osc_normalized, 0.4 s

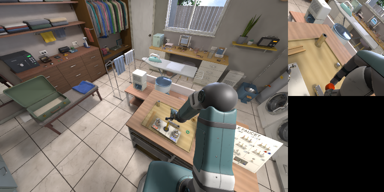R 532 115 182, -1 4 -100, 99 15 0, 4, tips 16 33 124, 16 59 126, 7 44 64. Base. Camera 17 199 941, 66 22 -71, 32 -95 0

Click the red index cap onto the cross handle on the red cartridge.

[-0.062, 0.502, -0.050, -0.002, -0.001, 0.251, 1.00, 0.000, 0.000, 0.000, 0.000, 0.000, 0.000, 0.000, 0.007, -0.008, 0.000, 0.000, 0.000]
